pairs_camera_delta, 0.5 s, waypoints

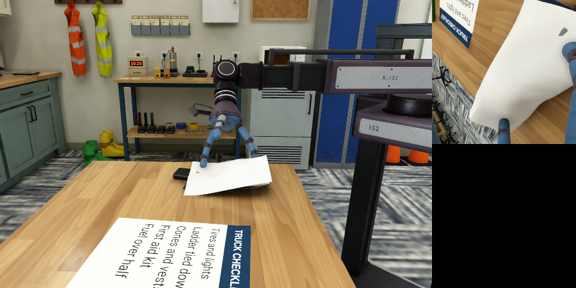R 26 28 811, -1 91 -42, 24 41 88, 142, tips 0 -101 136, 71 41 147, -71 41 147. Camera 1260, 1 -95 -31

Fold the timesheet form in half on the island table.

position x=-6 y=-7 z=-1 rotation rx=-2.3 ry=+3.8 rz=-5.4 thumb thumb_x=+0 thumb_y=+0 thumb_z=+0 index index_x=+0 index_y=+0 index_z=+0 middle middle_x=+0 middle_y=+0 middle_z=+0
